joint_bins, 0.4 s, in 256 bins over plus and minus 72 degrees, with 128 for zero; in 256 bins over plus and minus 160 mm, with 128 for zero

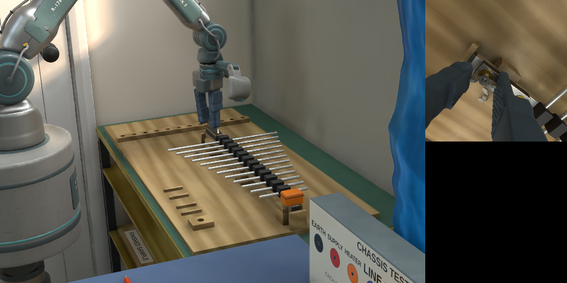R joints -11 37 104 0 39 163, 567 107 95, 0 0 -100, 48 -88 0, 30. Torso joints 147. Base. Camera 177 -1748 707, 19 92 -33, 97 -22 -5

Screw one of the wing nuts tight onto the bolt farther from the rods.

128 128 128 128 128 131 59 128 128 128 128
